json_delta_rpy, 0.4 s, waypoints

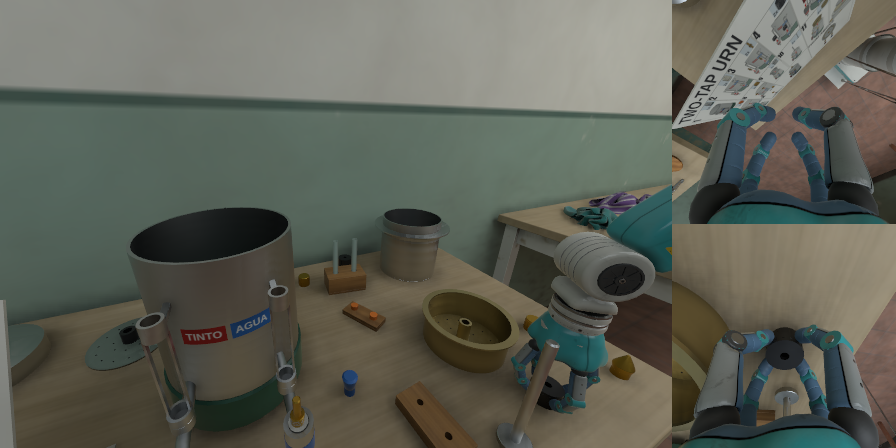R 227 -471 24, 0 1 -100, -74 67 1, 36, tips 0 -24 124, 25 0 124, 0 25 124, -25 0 123. L 354 353 332, 0 -1 -100, -10 -100 1, 30, tips 0 22 123, 22 0 123, 0 -22 123, -22 0 123. Base. Camera 156 -47 398, 80 -48 -35, -51 -86 0

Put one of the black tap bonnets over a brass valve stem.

{"right": {"position": {"x": 0.1, "y": 0.1, "z": 0.0}, "grip": 0.15, "thumb": {"thumb_x": 0.0, "thumb_y": 11.8, "thumb_z": -4.7}, "index": {"index_x": -15.7, "index_y": 0.0, "index_z": -6.6}, "middle": {"middle_x": 0.0, "middle_y": -15.9, "middle_z": -6.6}, "ring": {"ring_x": 13.7, "ring_y": 0.0, "ring_z": -5.7}}, "left": {"position": {"x": 0.2, "y": 0.0, "z": 0.0}, "thumb": {"thumb_x": 0.0, "thumb_y": 0.5, "thumb_z": -0.5}, "index": {"index_x": 0.1, "index_y": 0.0, "index_z": 0.0}, "ring": {"ring_x": 0.1, "ring_y": 0.0, "ring_z": 0.0}}}
